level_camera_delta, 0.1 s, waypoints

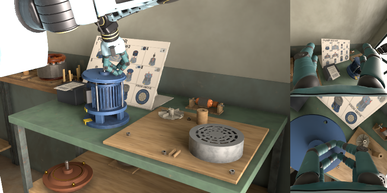R -102 271 1119, 12 92 37, 98 -16 7, 0, tips 19 -10 128, 19 1 125, -19 3 125, -19 -8 127. L -513 68 1335, 93 7 35, 35 -31 -88, 112, tips 19 66 131, 19 -66 131, -19 -66 131, -19 66 131. Base. Camera 472, 0 32 95, 100 1 0

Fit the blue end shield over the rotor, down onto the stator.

R570530490508497493507t499494504i500515507m500513506r500492504 L502500500500500500500
